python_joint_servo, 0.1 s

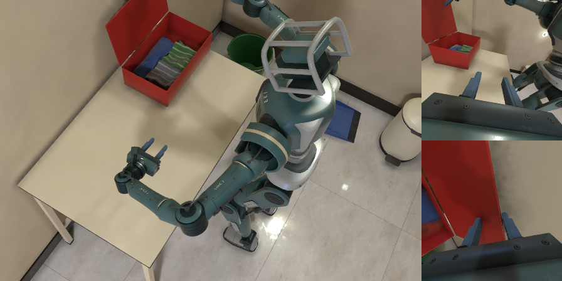R joints 96 19 -93 33 -100 48 -72, 798 -252 336, 75 1 -67, 67 2 75, 44. L joints 95 80 -119 91 -10 74 -112, 397 302 233, 1 -96 -28, -100 -1 -1, 45. Torso joints 444. Base. Camera -70 940 1758, 18 -44 -88, -86 -50 7
right.servo_j([1.678, 0.323, -1.620, 0.571, -1.739, 0.835, -1.263])
right.gripper.move(0.044)
left.servo_j([1.659, 1.393, -2.080, 1.580, -0.183, 1.287, -1.946])
left.gripper.move(0.045)
torso.move(0.444)
base.move(0.000, 0.000, 0.000)

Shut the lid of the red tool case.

right.servo_j([1.677, 0.328, -1.623, 0.582, -1.741, 0.838, -1.256])
left.servo_j([1.659, 1.393, -2.080, 1.580, -0.183, 1.287, -1.945])
